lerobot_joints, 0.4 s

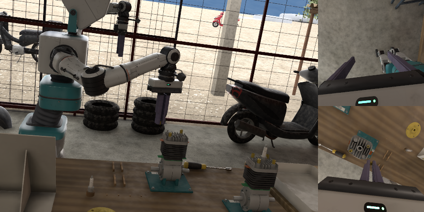R joints 78 68 -57 92 -94 112 -86, 446 -436 253, -1 1 -100, -95 -31 1, 9. L joints -8 127 40 111 -45 99 -139, 324 299 416, 0 0 -100, 0 -100 0, 128. Torso joints 394. Base. Camera 150 -1718 638, 21 95 -24, 97 -18 14
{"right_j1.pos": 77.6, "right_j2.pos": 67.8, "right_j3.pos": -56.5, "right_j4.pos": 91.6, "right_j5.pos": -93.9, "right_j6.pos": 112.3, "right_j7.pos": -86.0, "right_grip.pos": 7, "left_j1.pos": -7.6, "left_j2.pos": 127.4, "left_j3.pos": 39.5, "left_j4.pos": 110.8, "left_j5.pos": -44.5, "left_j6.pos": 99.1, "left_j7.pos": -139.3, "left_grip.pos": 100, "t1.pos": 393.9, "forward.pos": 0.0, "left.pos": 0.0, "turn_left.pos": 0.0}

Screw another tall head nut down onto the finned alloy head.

{"right_j1.pos": 82.3, "right_j2.pos": 63.0, "right_j3.pos": -63.1, "right_j4.pos": 83.5, "right_j5.pos": -96.2, "right_j6.pos": 109.2, "right_j7.pos": -99.3, "right_grip.pos": 0, "left_j1.pos": -7.6, "left_j2.pos": 127.5, "left_j3.pos": 39.6, "left_j4.pos": 110.6, "left_j5.pos": -44.4, "left_j6.pos": 99.3, "left_j7.pos": -139.4, "left_grip.pos": 100, "t1.pos": 392.9, "forward.pos": 0.2, "left.pos": 0.0, "turn_left.pos": 0.0}
